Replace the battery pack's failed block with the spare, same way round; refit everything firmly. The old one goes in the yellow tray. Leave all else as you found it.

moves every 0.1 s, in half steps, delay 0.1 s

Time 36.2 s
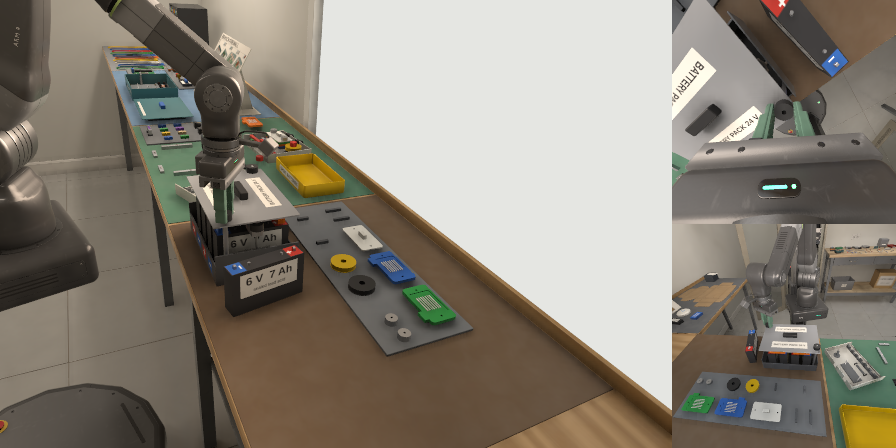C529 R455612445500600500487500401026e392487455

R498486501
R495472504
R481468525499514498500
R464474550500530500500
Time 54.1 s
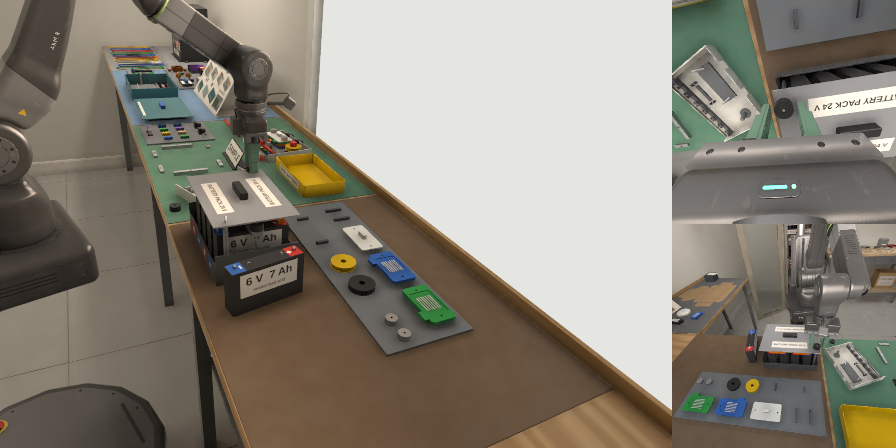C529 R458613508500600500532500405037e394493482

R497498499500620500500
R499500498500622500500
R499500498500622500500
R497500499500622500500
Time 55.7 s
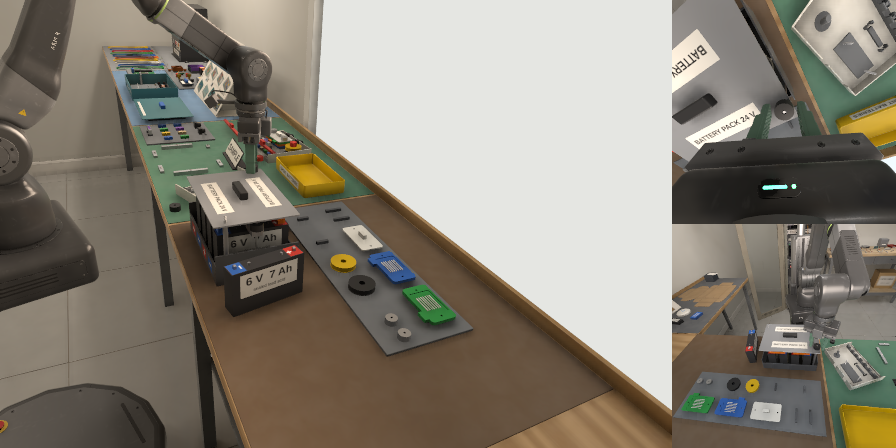C529 R458613508500600500506500600037e394493482

R499498498502622499500
R499498498500622500500
R498500501500622500500
R498500501502622499500
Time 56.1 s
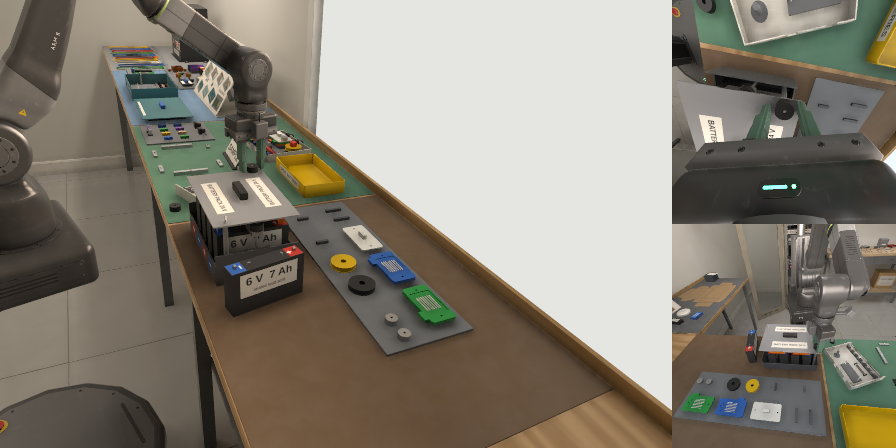C529 R458614508500600500582500557037e394493482

R497498499502620499500
R497498499500594500463
R497498499500548500500
hold
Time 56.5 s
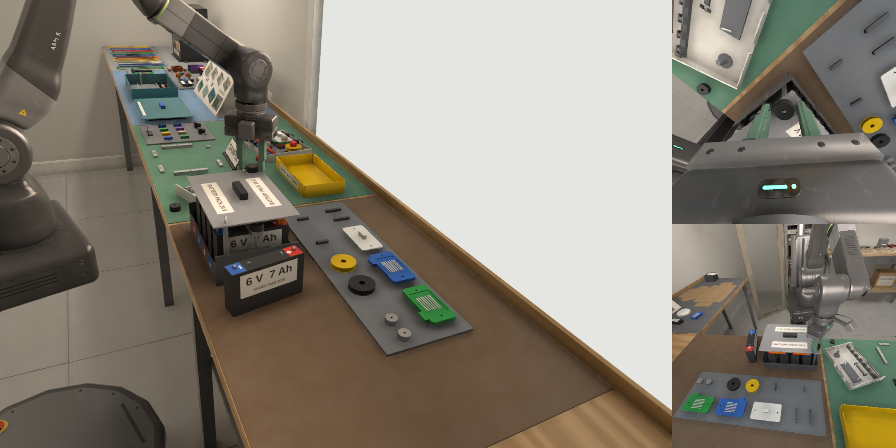C529 R458614508500600500598500479037e394493482

hold
hold
hold
R497498499500472500500
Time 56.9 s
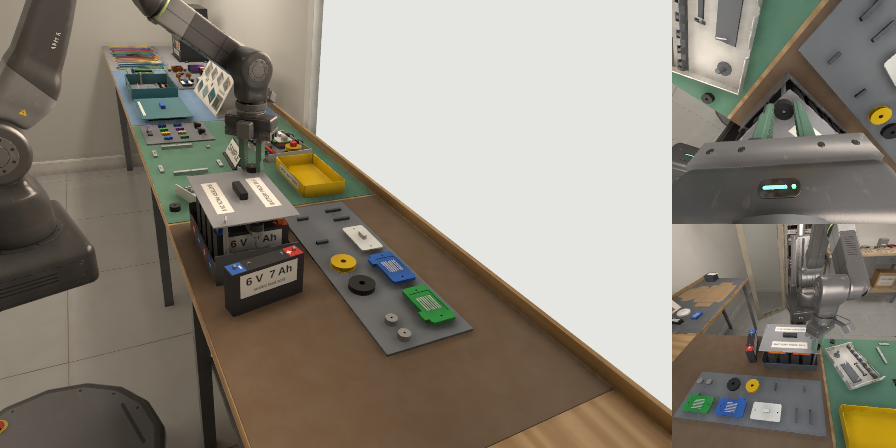C529 R458614508500600500596500473027e394493482

R497498499500426500500
R497496499500392500500
R497494499500380500500
R496494499500378500500
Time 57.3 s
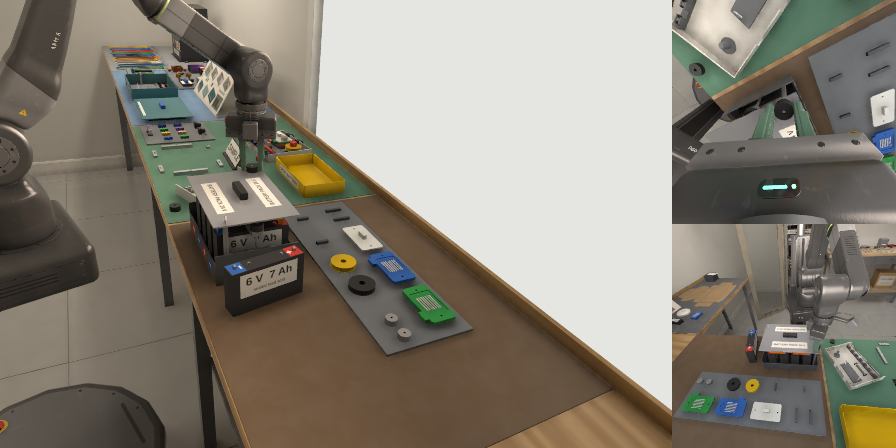C529 R458614508500600500598500519027e394493482

R496494499500378500500
R496494499500378500500
R496494499498378501500
R496494499497378499500
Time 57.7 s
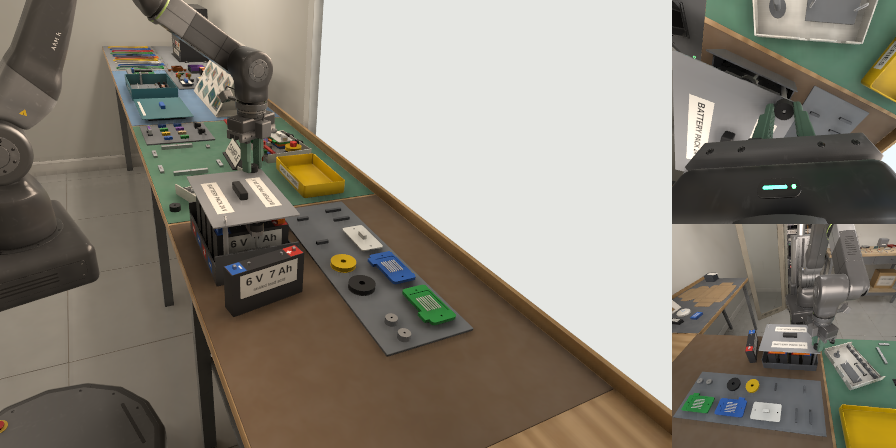C529 R458614508500600500546500589027e394493482

R496494499499378498500
R496494499500378500500
R496494499498378501500
R496494499498378501500
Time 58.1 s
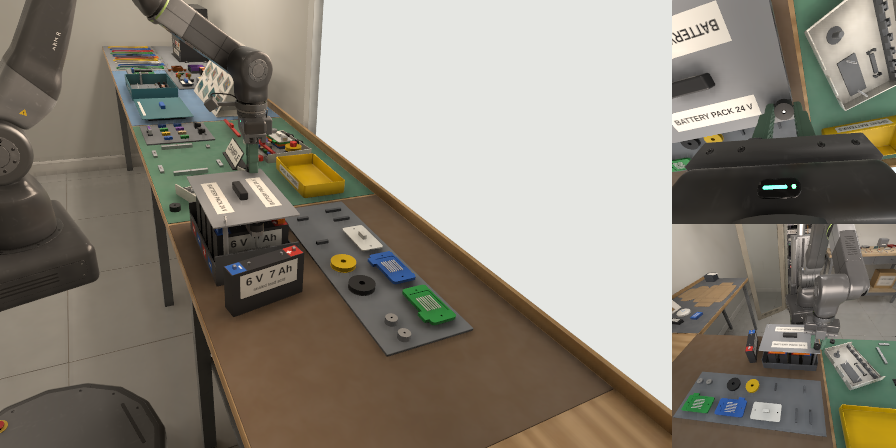C529 R458614508500600500459500591027e394493482

R497494499498380501500
R497494499497380499500
R497494499497378499500
R497494499499378498500
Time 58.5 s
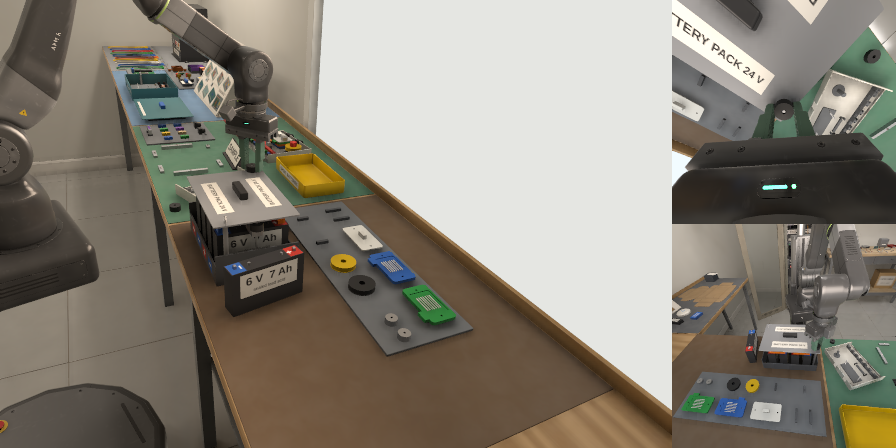C529 R458614508500600500403500525027e394493482

R497494499499378498500
R497494499499378498500
R497494499499378498500
R497494499499378498500
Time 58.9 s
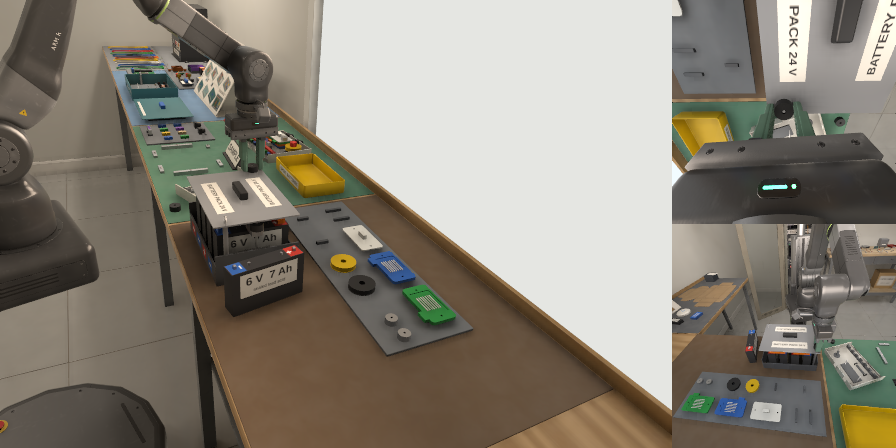C529 R458613508500600500420500440027e394493482

R497494499499378498500
R497494499499378498500
R497494499500378500500
R497494499500406500500
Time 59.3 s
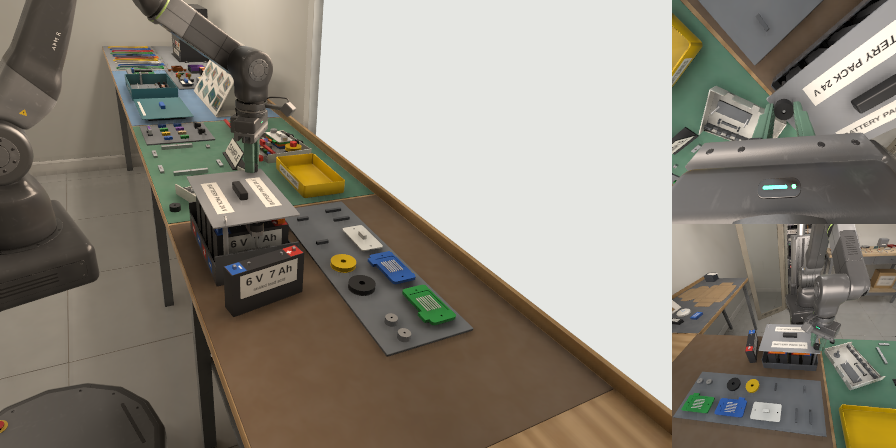C529 R458613508500600500497500400027e394493482

R497494499500454500500
hold
R497494499500498500500
hold
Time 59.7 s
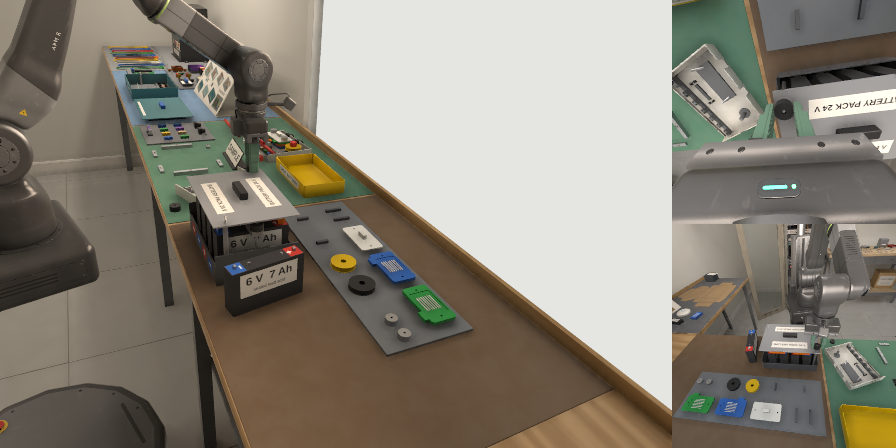C529 R458613508500600500539500408027e394493482

hold
R497494499500500500510
hold
hold
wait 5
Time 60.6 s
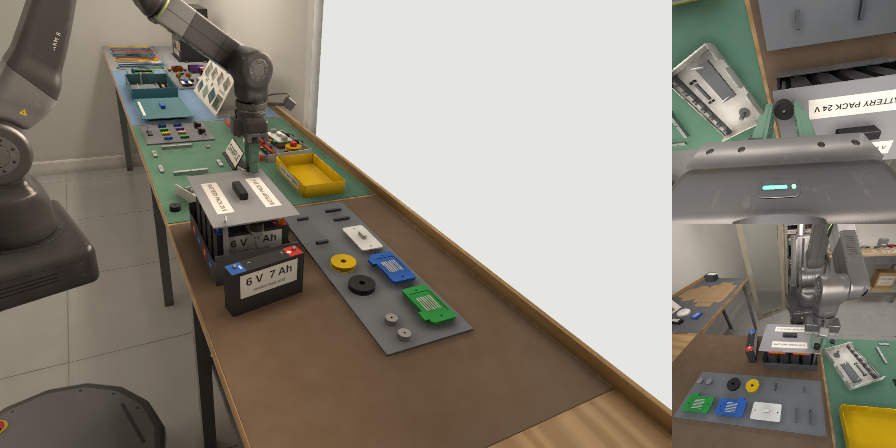C529 R458613508500600500540500408036e394493482

R498500501500528500500
R498500501500576500500
R497500499500608500500
R497500499500620500500
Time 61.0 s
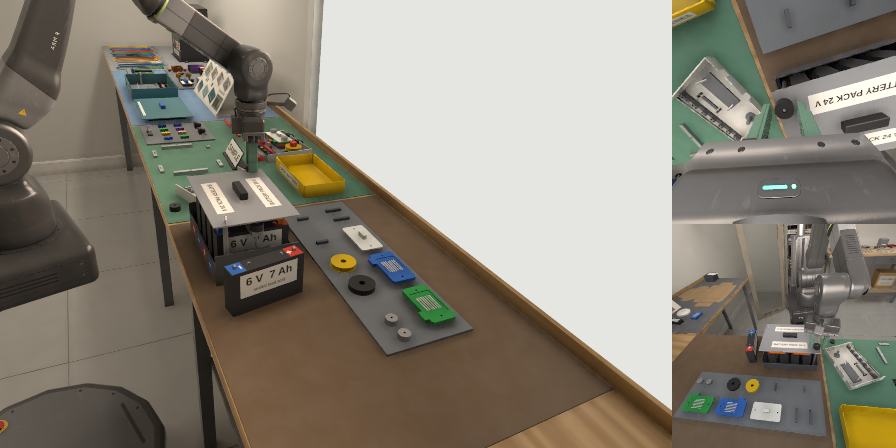C529 R458613509500600500515500401037e394493482

R499500498500622500500
R499500498500622500500
R497498499500620500500
R497498499500620500500
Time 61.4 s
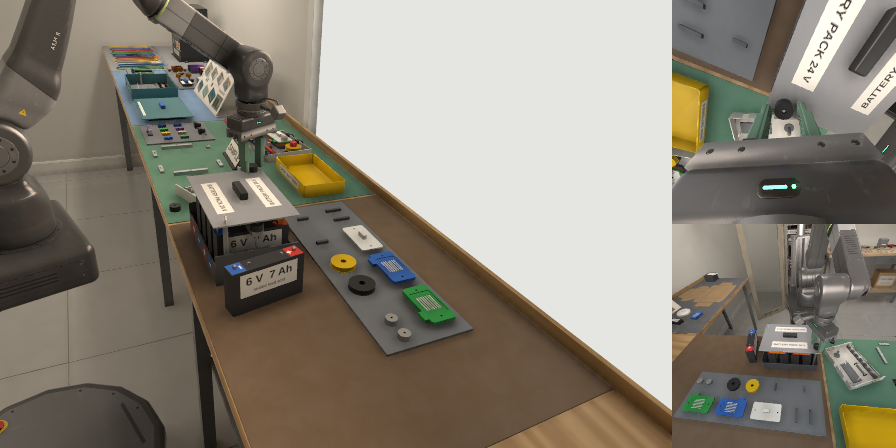C529 R458613508500600500433500426037e394493482

R497498499500622500500
R497500499500622500500
R497500499500622500500
R497500499500622500500
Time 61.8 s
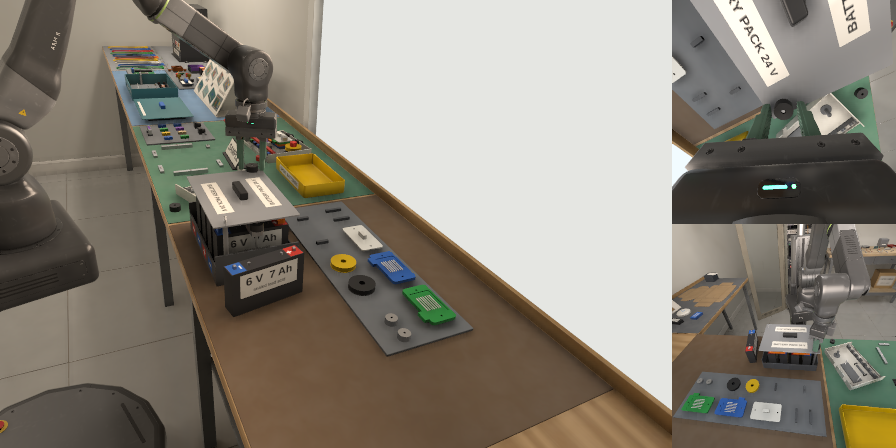C529 R458613508500600500400500506037e394493482

R497498499499622498500
R497498499499622498500
R498498501502620499500
R500500500502620499500
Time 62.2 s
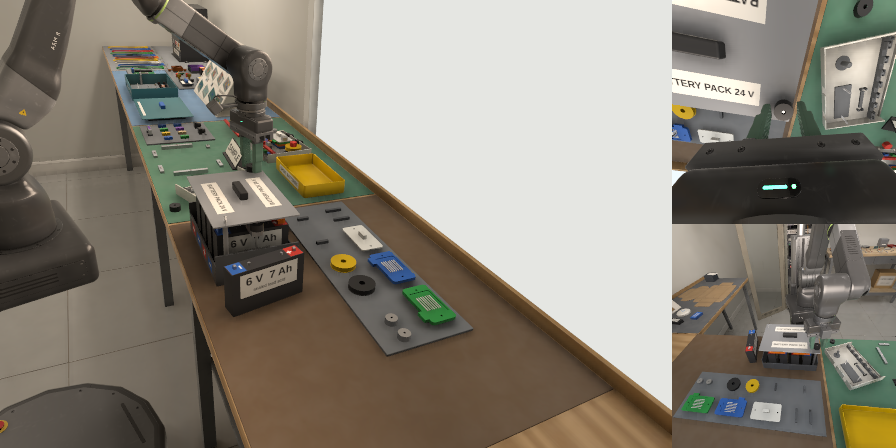C529 R458613508500600499443501582037e394493482

R499500498500622500500
R497500499500622500500
R497498499502622499500
R497498499502622499500
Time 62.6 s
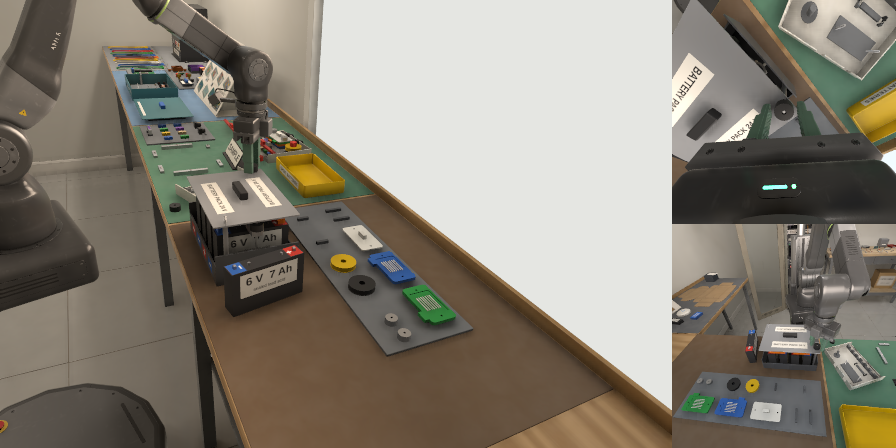C529 R458613508500600499528501596037e394493482

R499498498500622500500
R497500499500620500500
R497500499502594499463
R497498499502548499500
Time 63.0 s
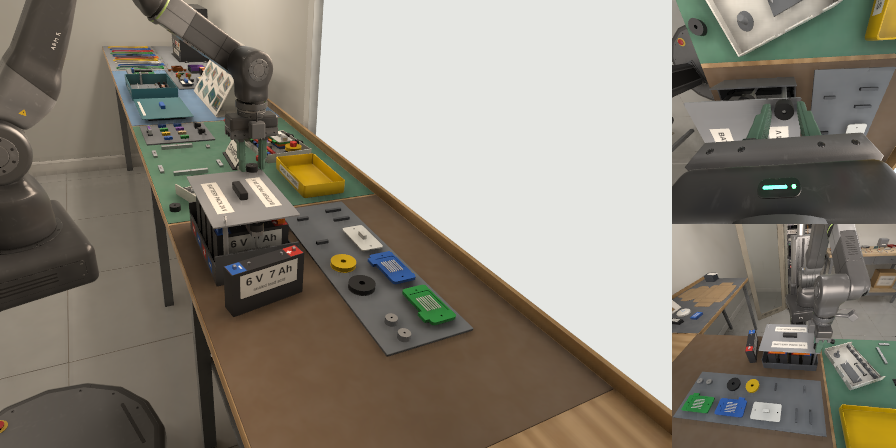C529 R458614508500600500592500538037e394493482

hold
hold
hold
hold
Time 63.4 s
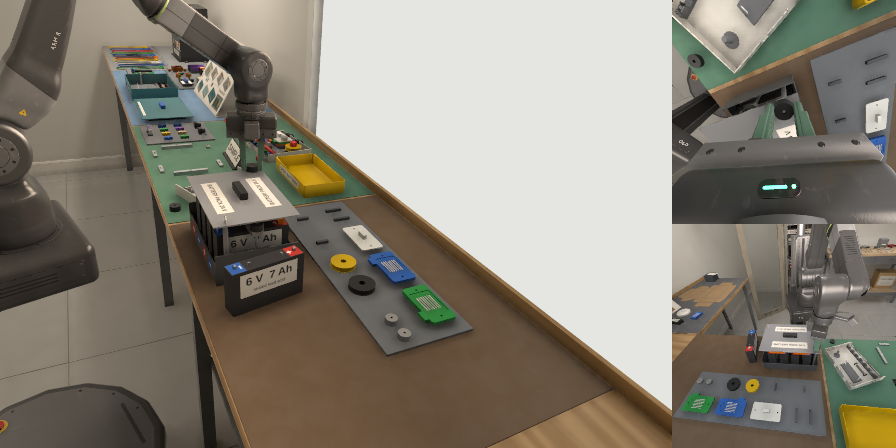C529 R458613508500600500598500518026e394493482

R497498499498472501500
R497498499498424501500
R497496499500392500500
R497494499500380500500
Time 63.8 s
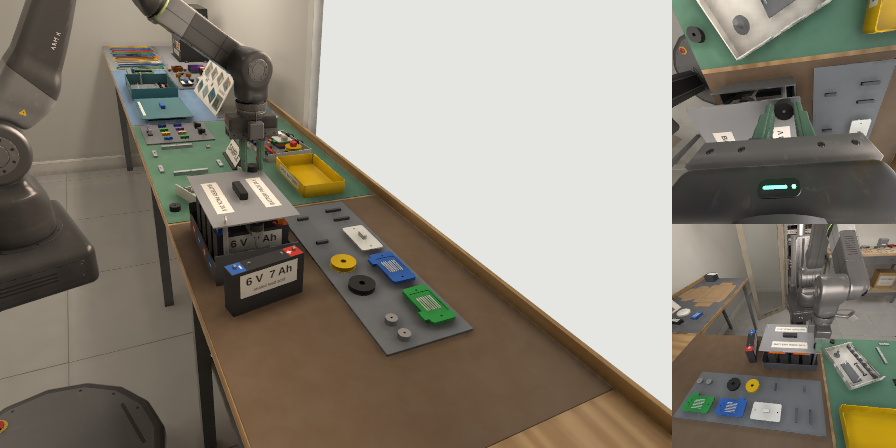C529 R458613508500600500586500551026e394493482

R496494499498378501500
R496494499498378501500
R496494499500378500500
R497494499500378500500
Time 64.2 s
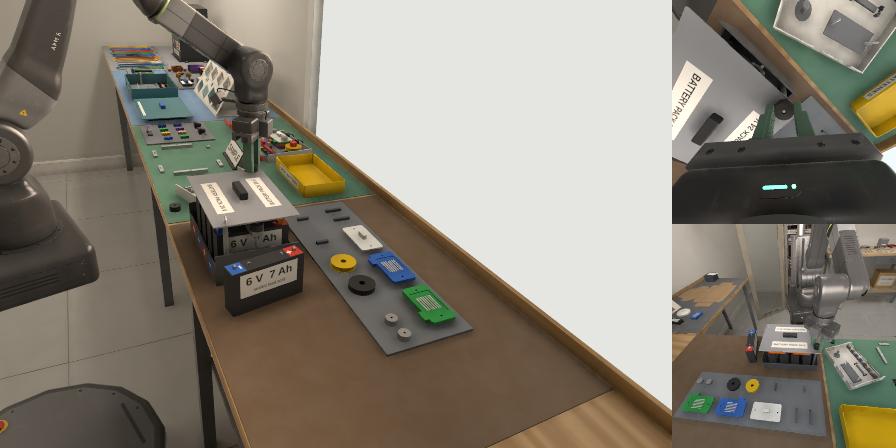C529 R458613508500600500514500599026e394493482

R497494499497378499500
R497494499499380498500
R496494499500380500500
R497494499499378498500
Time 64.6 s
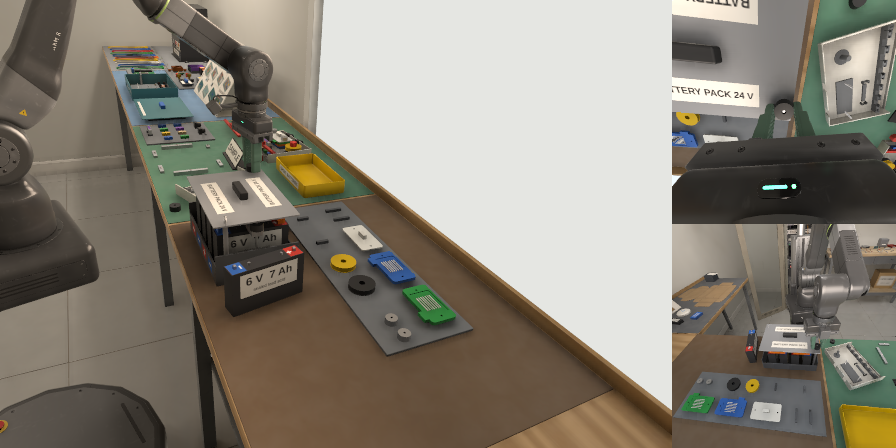C529 R458613508500600500432500573026e394493482

R497494499499378498500
R497494499499378498500
R497494499499378498500
R497494499499378498500
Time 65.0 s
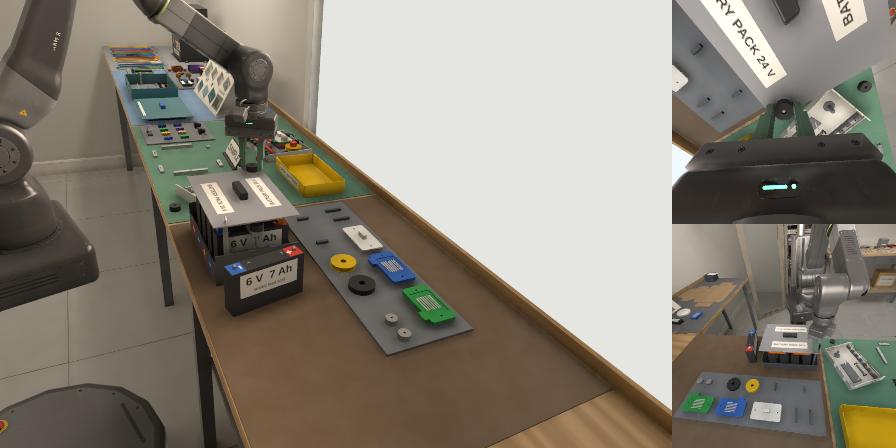C529 R458613508500600500400500492026e394493482

R497494499499378498500
R497494499499378498500
R497494499499378498500
R497494499499378498500
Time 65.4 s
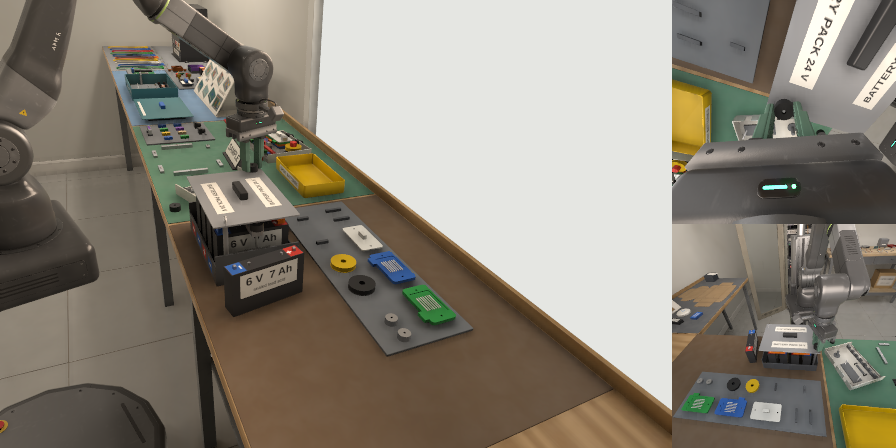C529 R458613508500600500444500417026e394493482

R497494499499378498500
R497494499500378500500
R497494499500406500500
R497494499500454500500
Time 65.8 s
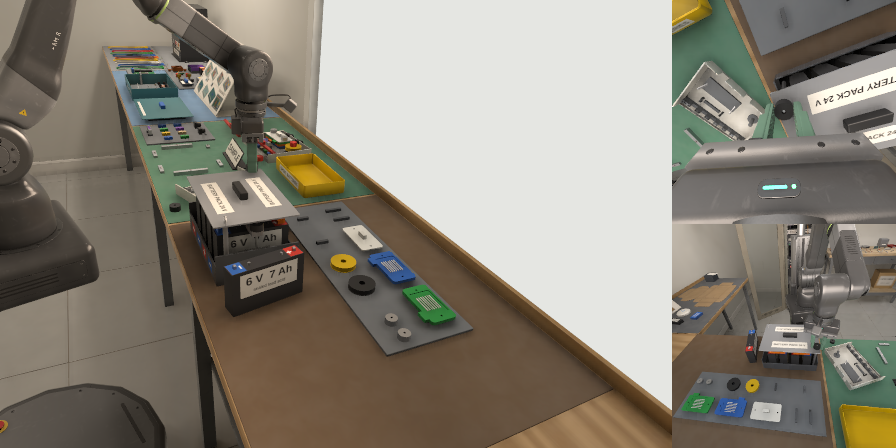C529 R458613508500600500529500404026e394493482

hold
R497494499500498500500
hold
hold
R497494499500500500511
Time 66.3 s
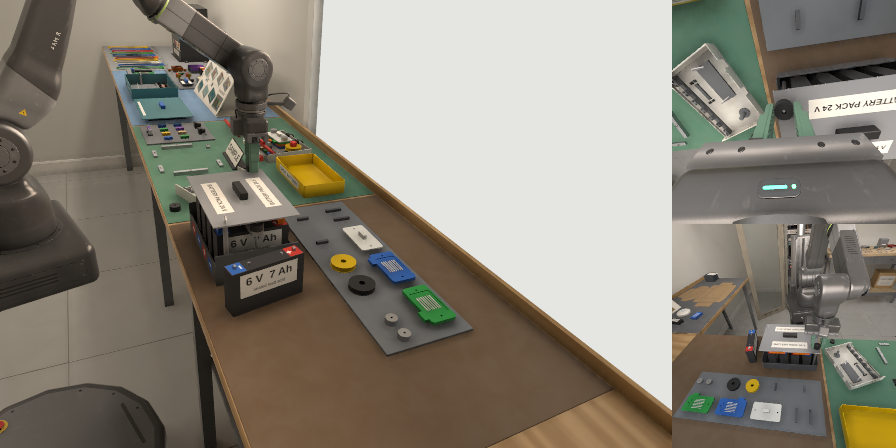C529 R458613508500600500540500408026e394493482

hold
hold
hold
R498500501500528500500
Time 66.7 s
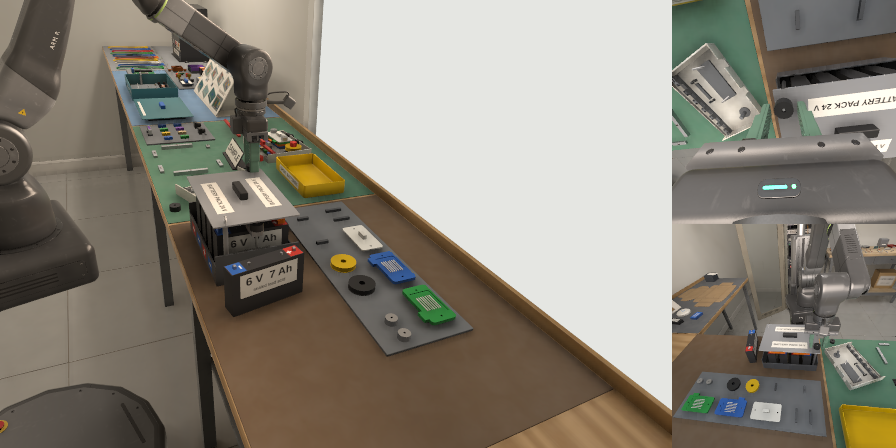C529 R458612508500600500540500408037e394493482

R498500501500576500500
R497500499500608500500
R497500499500620500500
R499500498500622500500
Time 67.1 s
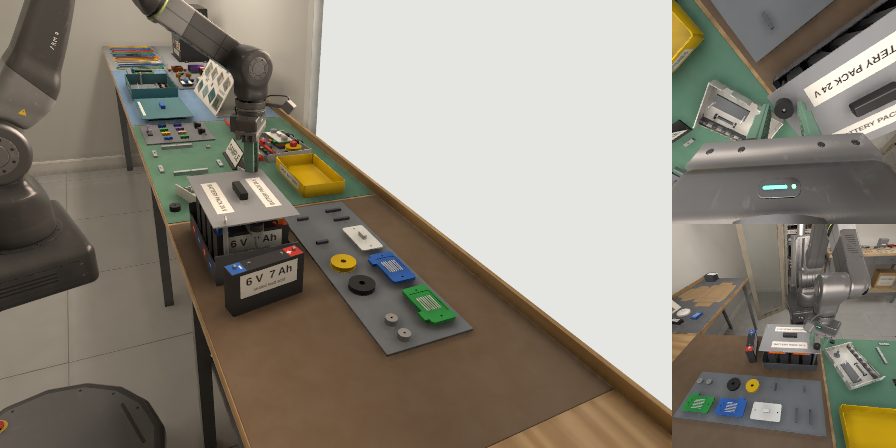C529 R458613508500600500483500401037e394493482

R499498498500622500500
R497498499500622500500
R497498499500622500500
R497500499500620500500
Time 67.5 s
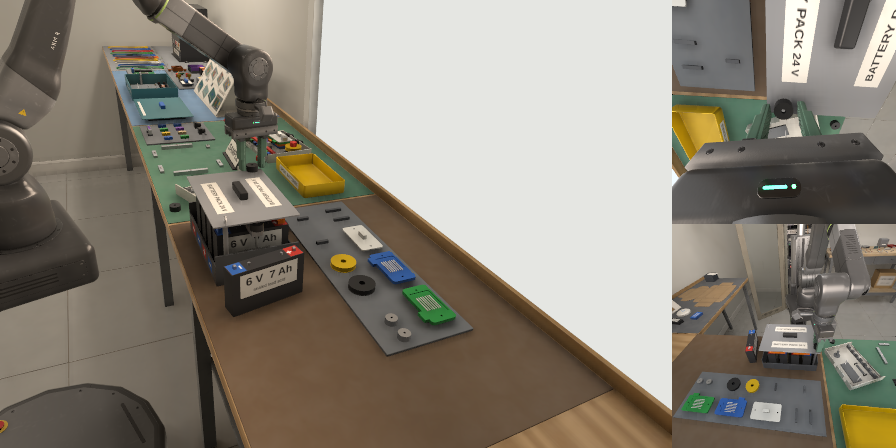C529 R458613508500600500412500452037e394493482

R497500499500620500500
R497500499500622500500
R497498499500622500500
R497498499500622500500
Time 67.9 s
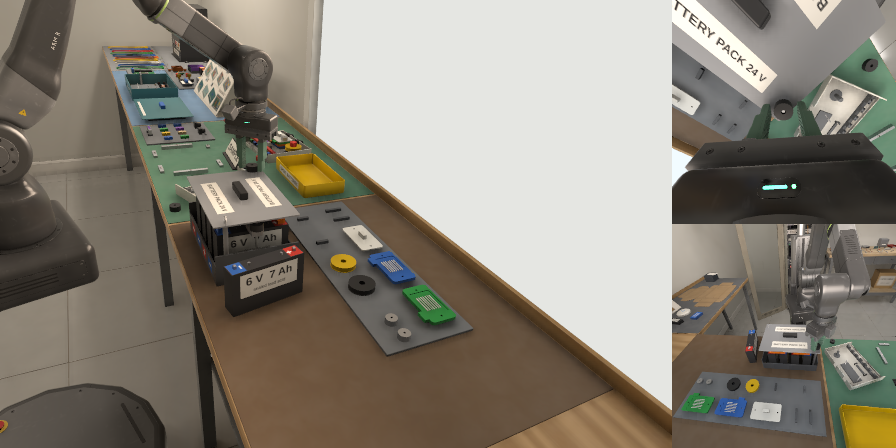C529 R458613508500600500408500539037e394493482

R500500500502622499500
R500500500502622499500
R497500499500620500500
R497498499500620500500
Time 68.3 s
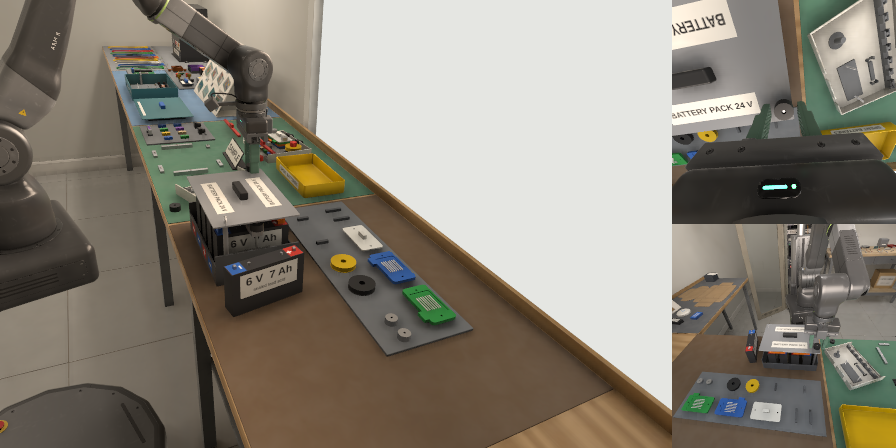C529 R458613508500600500473500596037e394493482

R497498499500622500500
R497498499500622500500
R497500499500622500500
R497500499500622500500
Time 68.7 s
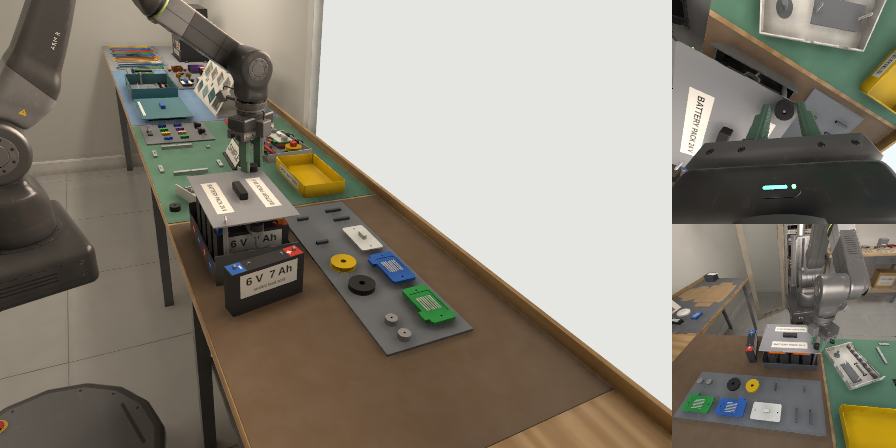C529 R458613508500600500558500581037e394493482

R497498499502622499500
R497498499502594499463
R499498498500546500500
hold
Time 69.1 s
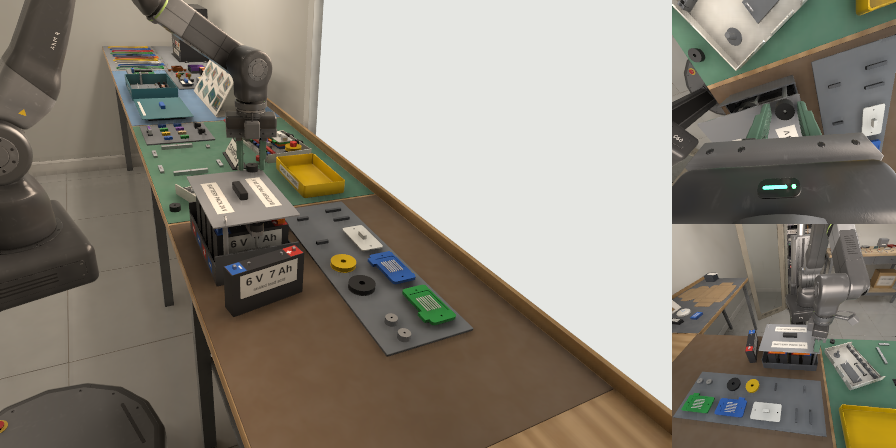C529 R458613508500600500598500520037e394493482

hold
hold
hold
R497498499500474500500
R497498499500426500500
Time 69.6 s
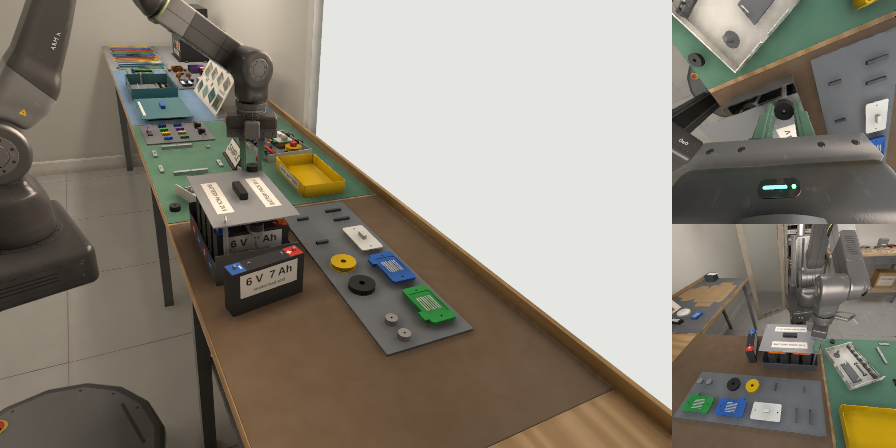C529 R458613508500600500598500518026e394493482

R497496499500392500500
R497494499500380500500
R496494499500378500500
R496494499500378500500
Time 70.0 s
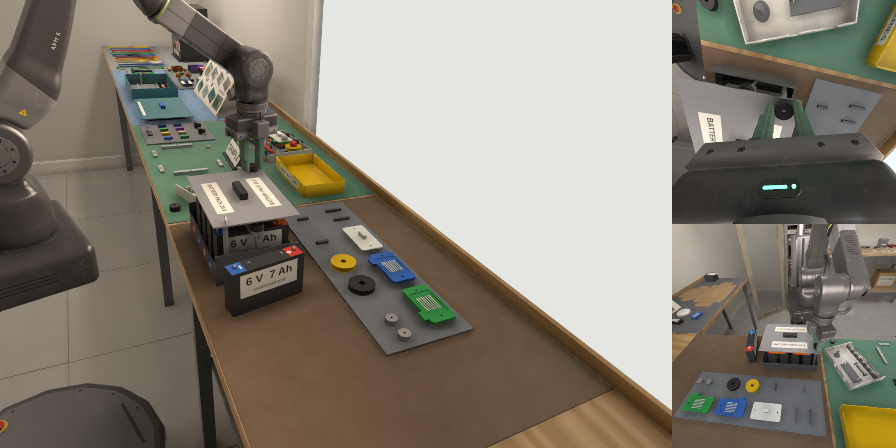C529 R458613508500600500565500576026e394493482

R496494499500378500500
R496494499500378500500
R496494499500378500500
R497494499500378500500
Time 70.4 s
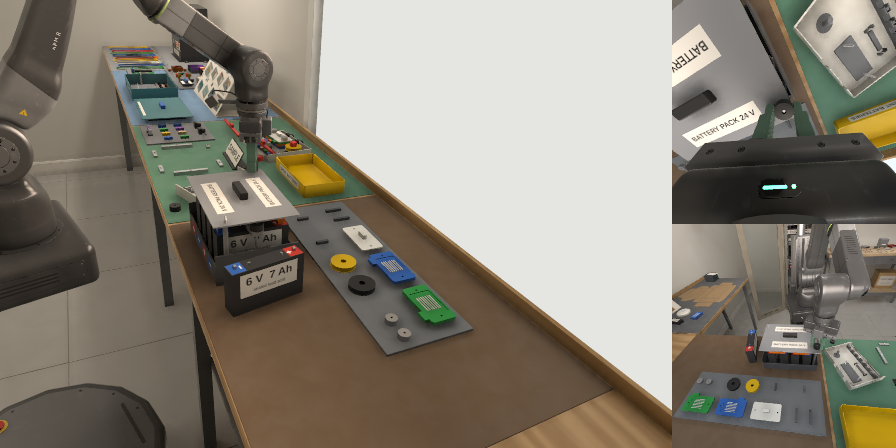C529 R458613508500600500480500598026e394493482

R497494499500378500500
R497494499500380500500
R497494499500380500500
R497494499500378500500
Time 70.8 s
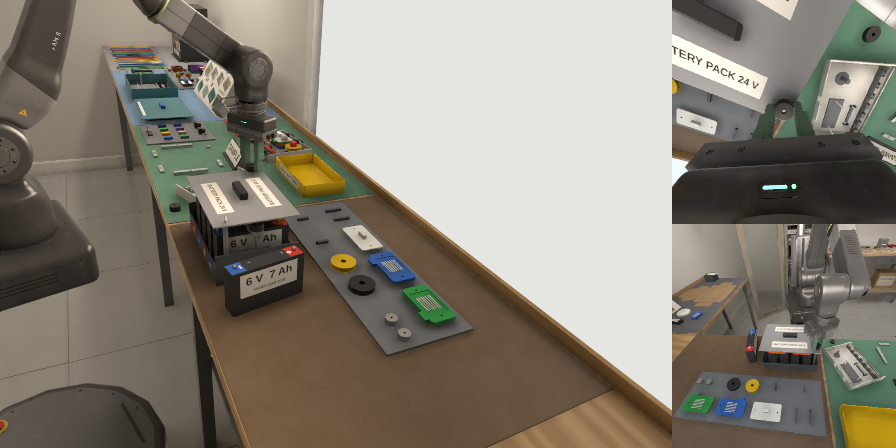C529 R458613508500600500411500546026e394493482

R497494499500378500500
R497494499500378500500
R497494499500378500500
R497494499500378500500
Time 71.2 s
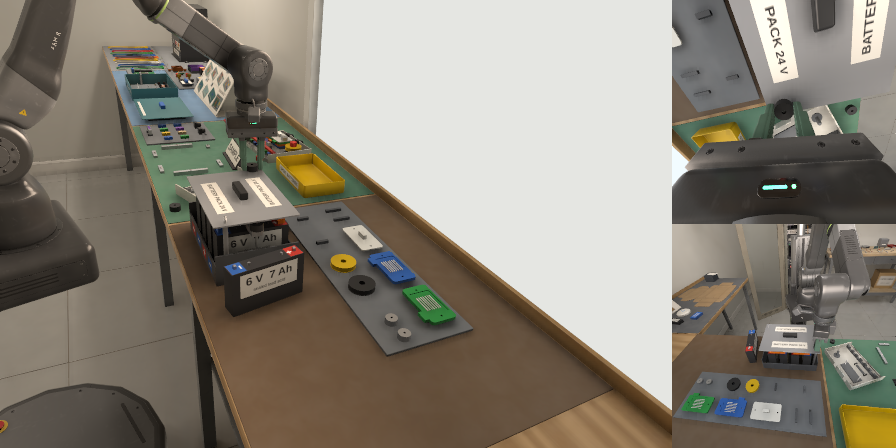C529 R458613508500600500409500459026e394493482

R497494499499378498500
R497498499499378498500
R497500499500378500500
R497500499498380501500
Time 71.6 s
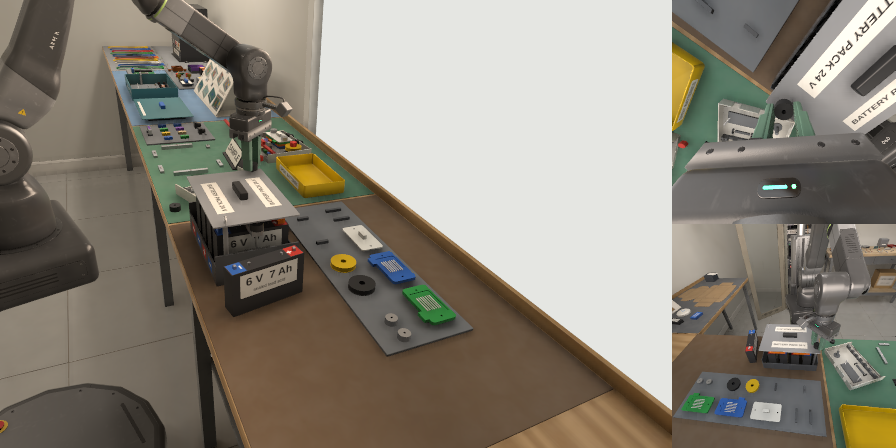C529 R458612508501600500475500403026e393492482

R497498499500406500500
R498498501500452500500
hold
hold
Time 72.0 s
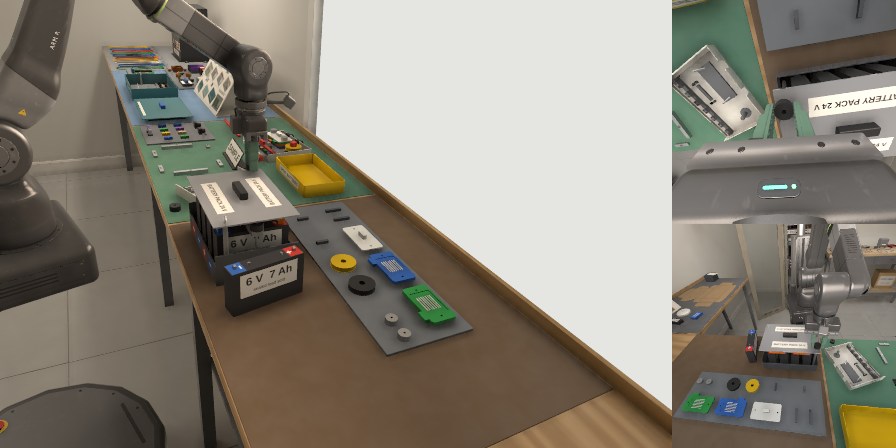C529 R458612508500600500539500408026e394493482

hold
R497486499
R494472502
R478468516500506500500
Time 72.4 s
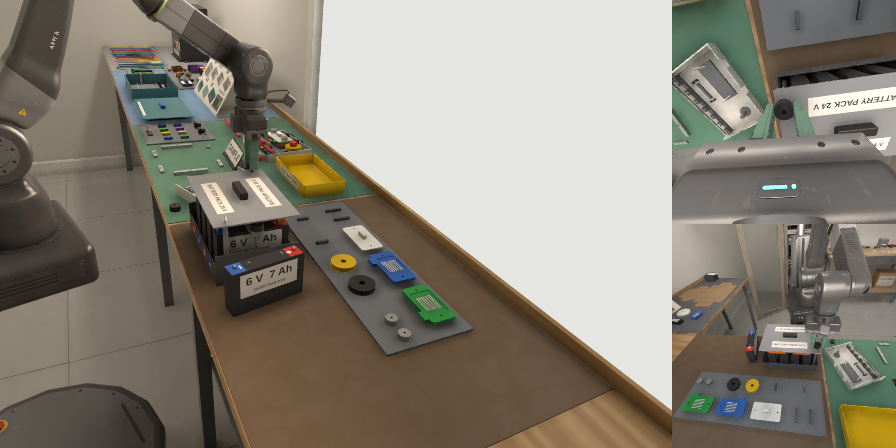C529 R458611508500600500539500408026e393492482

R455474536500516500500
R433484557500526500500
R417490571500532500500
R408496576500538500500
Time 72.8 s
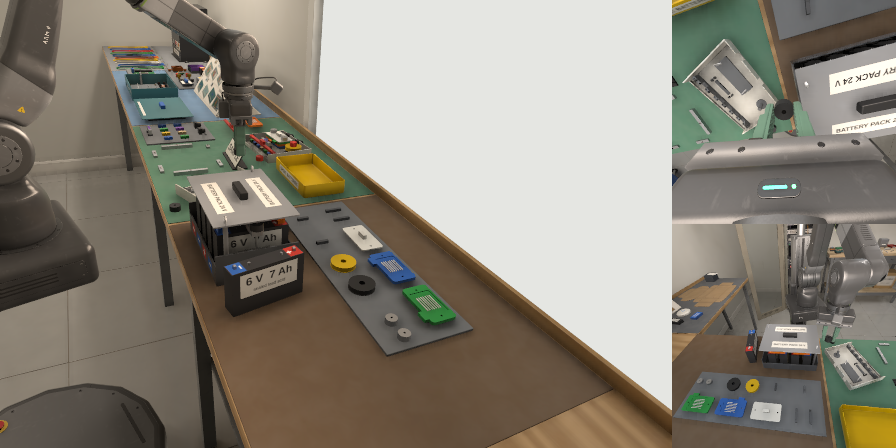C529 R447606518500600499526499404026e386489482

R406498579502544499500
R408500578503548501500
R408502578503550501500
R410510575501550502500
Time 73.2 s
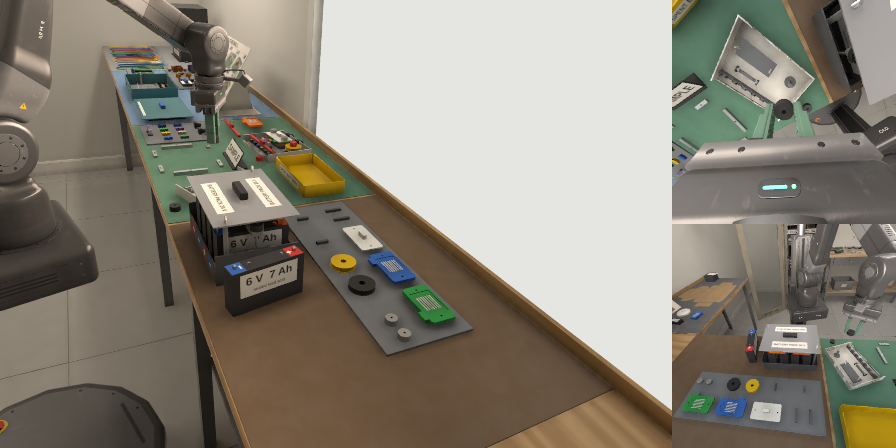C529 R428606535501600500494500400026e376488486

R411524573500550500500
R420546568500550500500
R428566561503550501500
R444588547503548501500
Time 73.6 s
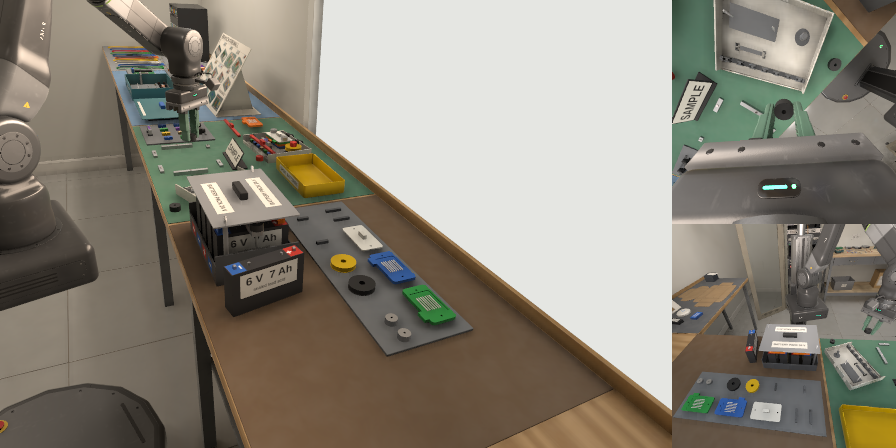C529 R410614550501600499458500409026e370490495

R460602533503544501500
R479608518500540500500
R492604507500534500500
R496582501502524499500
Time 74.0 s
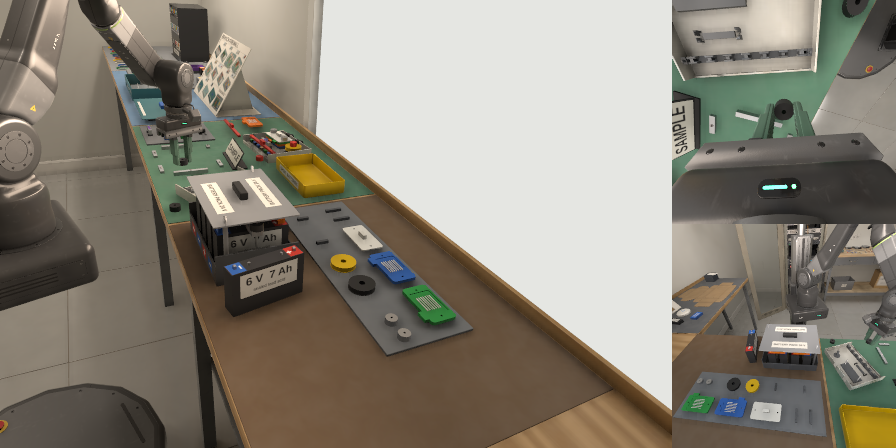C529 R402635557500600499432500427026e370500512

R499558496502514499500
R501536496502508499500
R501524497
hold
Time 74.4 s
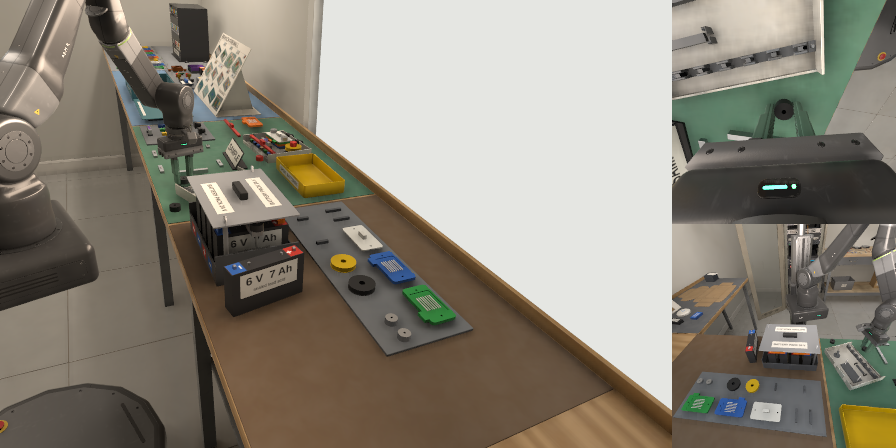C529 R402647557501600500425501434026e373508521

R499502498
hold
hold
R499502498500500500514
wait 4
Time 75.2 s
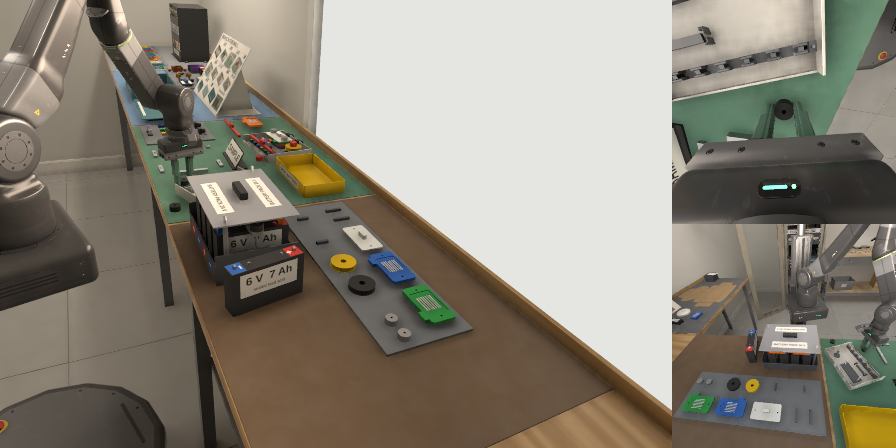C529 R402648557501600500425500434035e373509522

hold
R499480496
R499446496
R502412495500502500500
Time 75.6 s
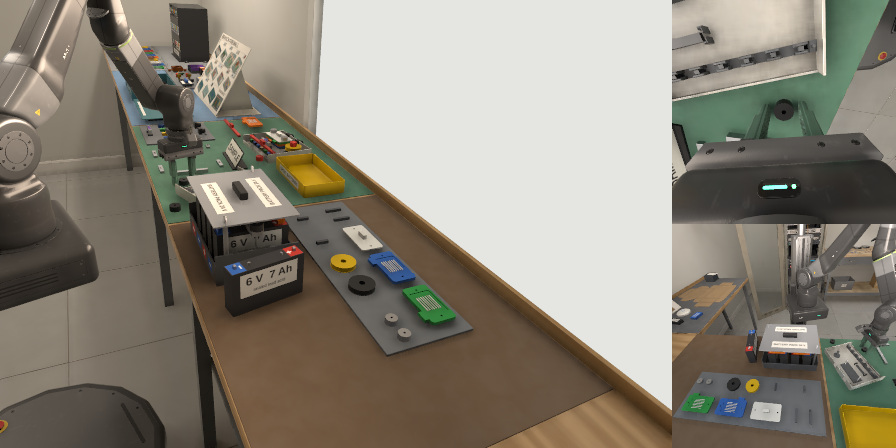C529 R402647557501600500425500434040e373508521

R505388490500506500497
R514378478500508500500
R523380462500508500500
R537396443500508500500
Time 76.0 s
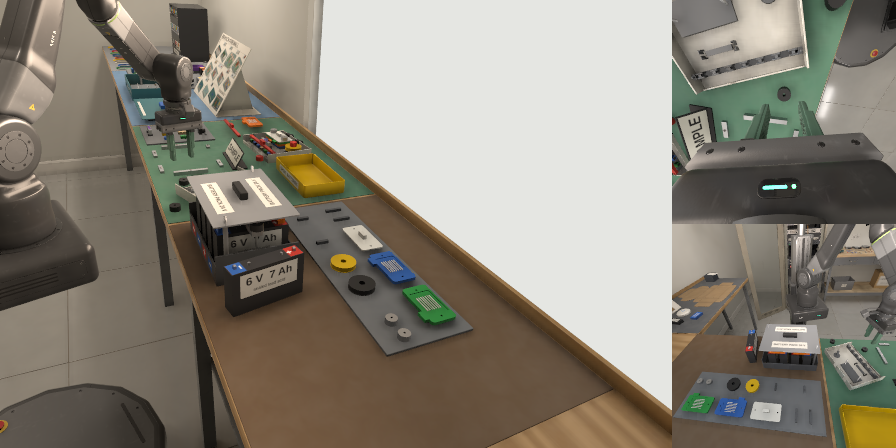C529 R404625555501600500422501437040e369496506

R549416422498508501500
R561438407498508501500
R567460399500508500500
R569478394500510500500
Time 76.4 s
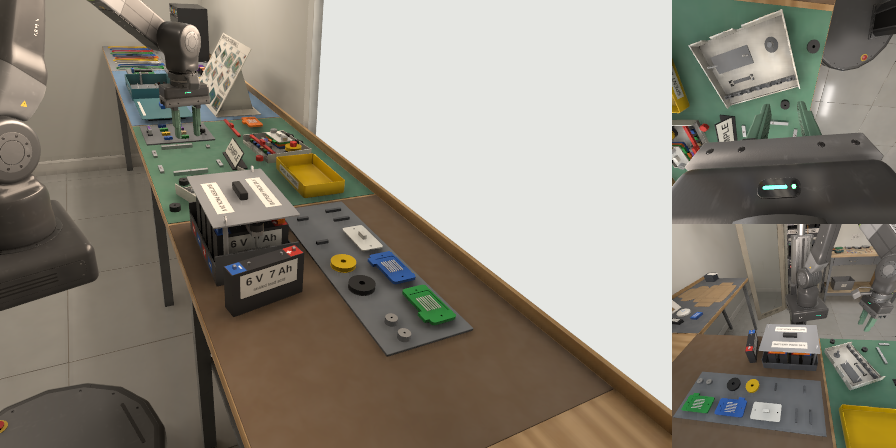C529 R414607540500600500419500442037e369486487

R570490391500510500500
R572494391498508501500
R572496391497508499500
R573494392499508498500
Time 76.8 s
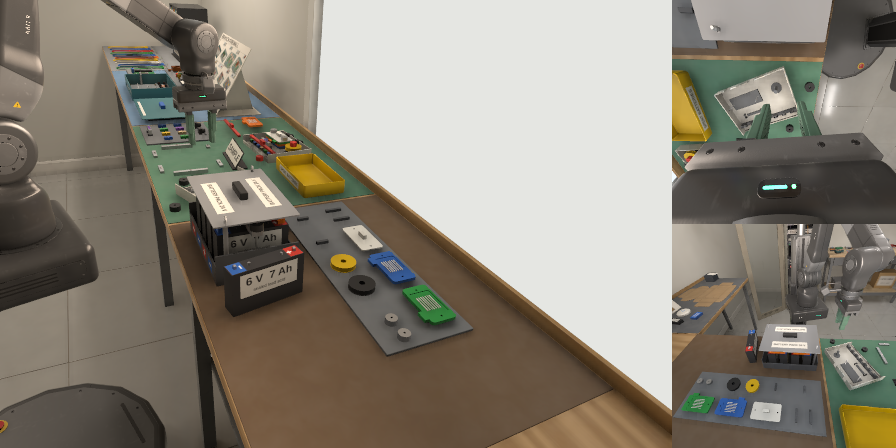C529 R429603517500600500415500447037e372484476

R573494392499508498500
R572498391499508498500
R572500391497508499500
R567504401497506499500
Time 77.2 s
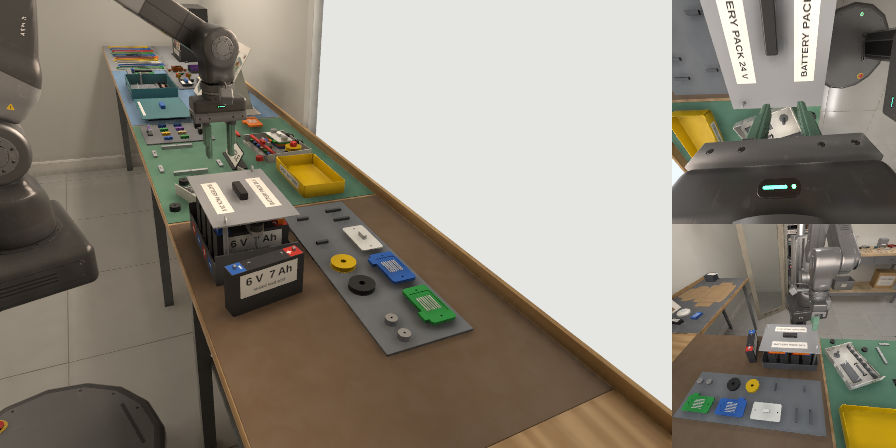C529 R444602494500600501412500452037e378484469

R554512418500504500500
R536514445500502500500
R517508475
hold
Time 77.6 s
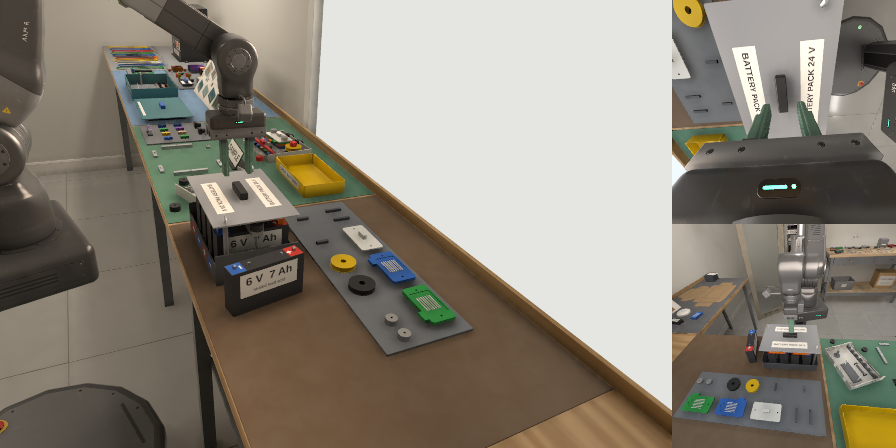C529 R456604477500600501411500455037e386485465

hold
hold
hold
R498500501
R499500503
